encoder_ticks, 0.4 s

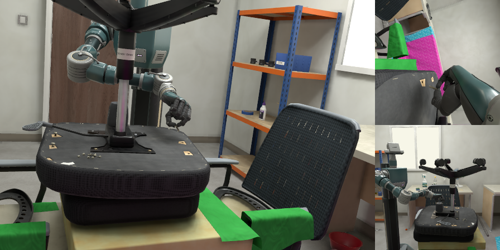R joints 62 -15 -104 94 -3 -66 44, 369 373 865, 66 14 -74, 16 93 32, 0, tips 18 35 106, 19 55 108, 7 44 66, -10 42 59, -22 40 54. Torso joints 671. Camera 1526 888 1144, -91 -37 -21, -40 91 11
2755,1875,861,3115,2008,1292,2547,0,18,35,106,19,55,108,7,44,66,-10,42,59,-22,40,54,671

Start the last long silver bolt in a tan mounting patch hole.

2765,1889,880,3085,2060,1447,2343,0,18,38,104,19,51,106,6,44,67,-10,41,60,-21,40,54,672
